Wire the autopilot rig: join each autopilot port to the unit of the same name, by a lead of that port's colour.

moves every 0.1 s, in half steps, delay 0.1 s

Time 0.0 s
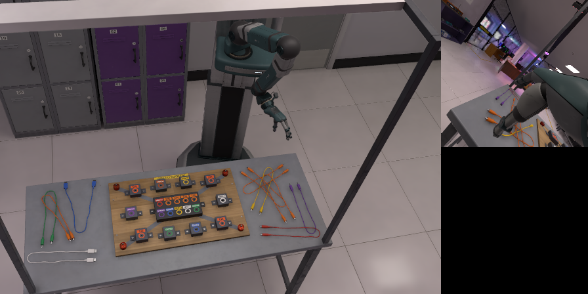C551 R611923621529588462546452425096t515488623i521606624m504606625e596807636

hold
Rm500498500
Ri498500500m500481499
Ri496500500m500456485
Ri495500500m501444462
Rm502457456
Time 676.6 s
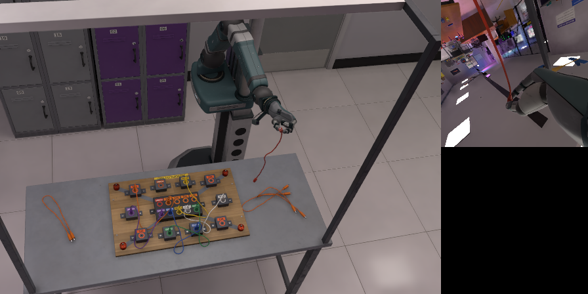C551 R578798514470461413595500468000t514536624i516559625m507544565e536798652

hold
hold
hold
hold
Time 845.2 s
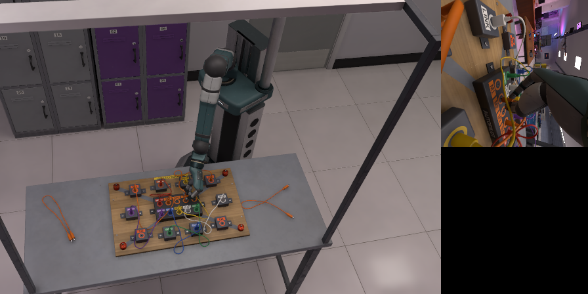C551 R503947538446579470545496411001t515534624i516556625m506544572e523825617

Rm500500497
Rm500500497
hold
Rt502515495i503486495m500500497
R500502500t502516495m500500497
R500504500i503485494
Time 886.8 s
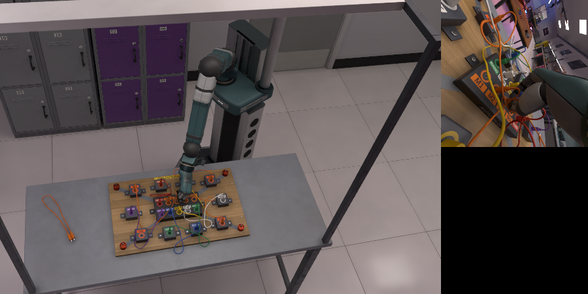C551 R494948536461591486520493402000t514538623i517559624m507545562e518827617

R498520503
hold
hold
hold
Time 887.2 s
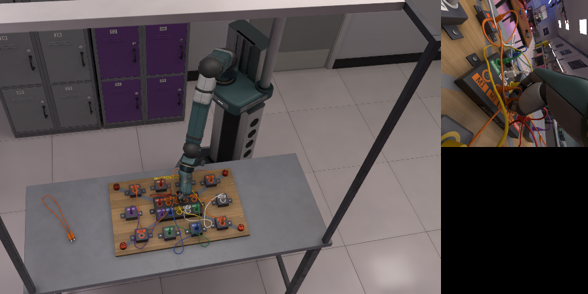C551 R494949536461591486520493402000t513539623i517559625m507545562e517827616

R499514502t503515495i501484494
Rt503516495i501483494
R498516503t504516494i502483494
R496516502
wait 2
R497512501t506525489i505474488m500500501
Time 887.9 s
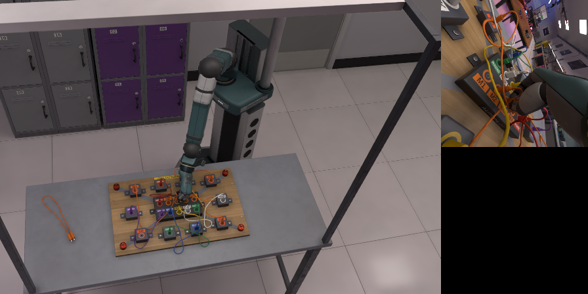C551 R494949536461591486520493402000t513539623i516559625m507545562e517827616

R497508501t506529486i506471485
R496504500501502498500t505521491i504478490m500500502
R496500500t503505498i501492497m500499504
Rt502494501i499503501m500499509
R497502501t501492501i498504501m500499506
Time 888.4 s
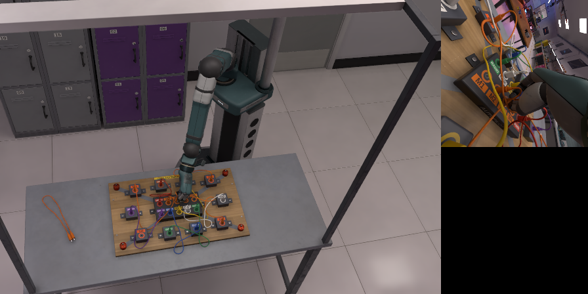C551 R494949536461591486519493402000t514538623i517558625m507544564e517827617

Rt501492501i498504501
Rt501494501i499503501m500500502
Rt501496501i499502500
Ri500500499m500500502
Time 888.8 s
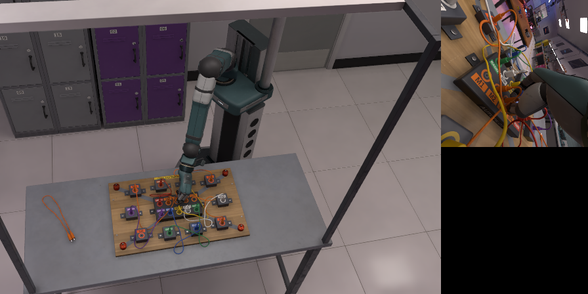C551 R493949536461591486519493402007t515531624i515563626m507543571e517827616

R503496502i500499499m499500502
R513480505500498500500i500499500m499500502
R524460507500496500500
R525432508t500500499
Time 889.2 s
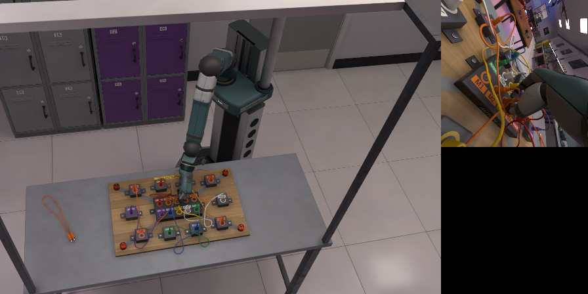C551 R495946537462591486520494402009t515529625i515563625m506543573e518825617

R518416506500502496500t500494500i500506500
R507414504498510487500t500493500
R501426503497518482500t500496500
R497446501497518482500
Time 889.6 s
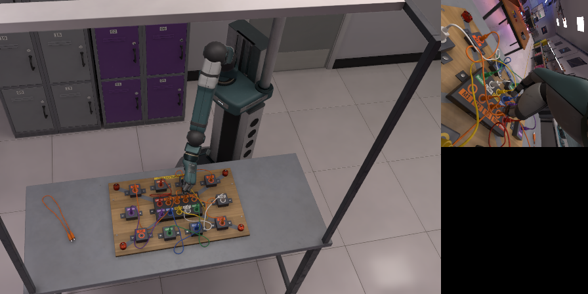C551 R498930538466593487516491402016t515524625i515567625m506543574e521815625

R497468501498512487500t500501500
R498486499499506495500
R498496499
hold
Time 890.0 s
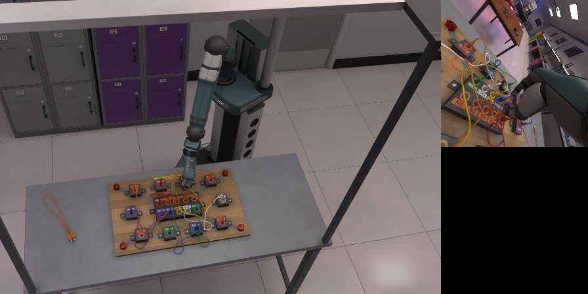C551 R498924538472595488507489401017t515524625i515568625m506543574e522810630

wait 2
B502500491
B506500476
R497500501 B511500458
R495502501 B515499443
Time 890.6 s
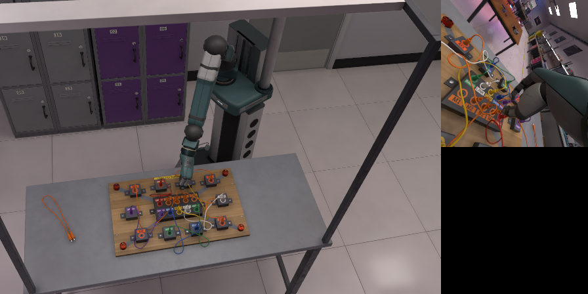C551 R494924539471595488505489401017t515524625i515568625m506543574e519810630

R496500500 B517499433
R497500501 B518499429
B518499430
B516499435
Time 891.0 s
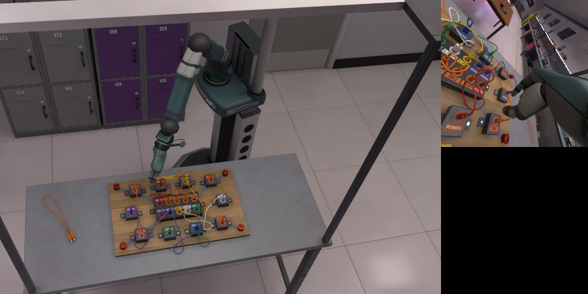C551 R460924547470595494487489401017t515524625i515569625m506543574e503810632

B514499445
B510499460
R503498499 B506500479
B505500494
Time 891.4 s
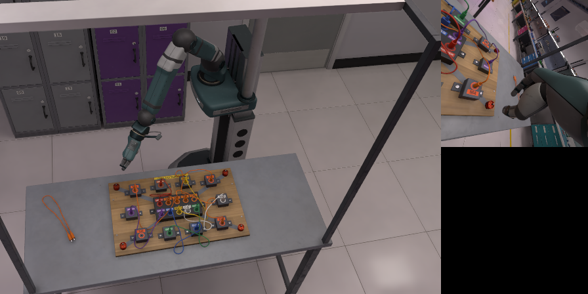C551 R432924560469595499471489405017t515524625i515568625m506543574e488810637

R505498499 B514500501
B529500502
R494504499 B544500501
B554500500
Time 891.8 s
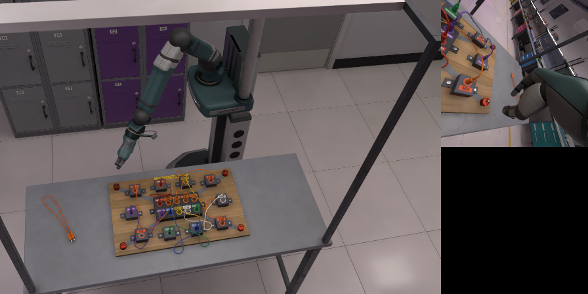C551 R427923559469595499470489405017t515524625i515568625m506543574e482810635

B559500500
R500500500 B558500500
B554500500
B544500500
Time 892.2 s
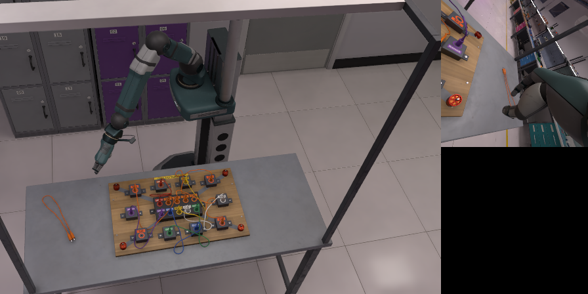C551 R404924551469595499470489405017t515524625i515568625m506543574e460810627

B532500501
R503496502500500500500 B516500501
B510500508
B516500523
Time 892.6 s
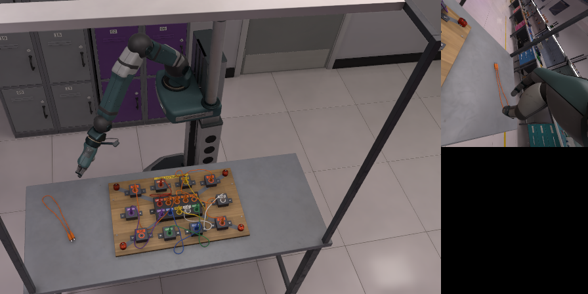C551 R390924546470595499470489405017t515524625i515569625m506543574e446810623

R503500499 B528501540
B534501547
B530501540
B517500522
